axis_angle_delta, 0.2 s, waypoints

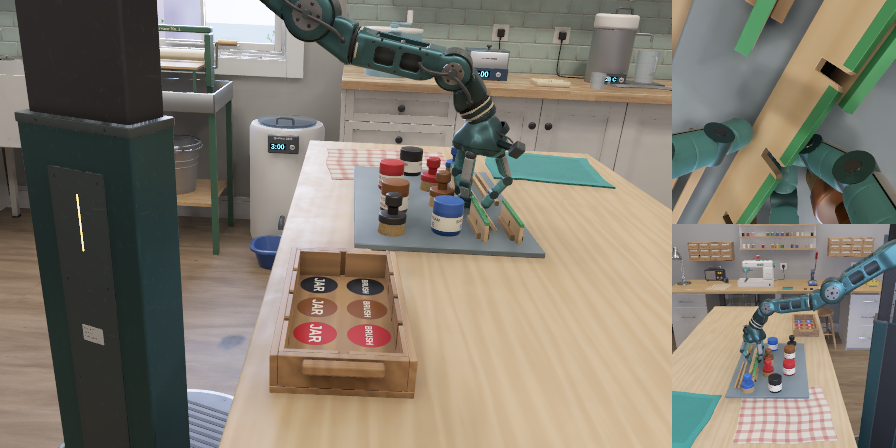R 209 -566 906, -2 6 -100, -36 93 7, 14, tips 0 -32 151, 4 2 153, -8 5 153. Base. Camera -877 -729 1251, 87 34 -35, 38 -92 4

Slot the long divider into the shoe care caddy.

position: 0.1 -0.3 0.0; rotation: -0.59 0.15 0.80 0.3; gripper: 0.0; thumb: 0.0 0.0 0.0; index: -0.9 -0.5 -0.5; middle: 0.8 -0.4 -0.4
base: 0.0 0.0 0.0
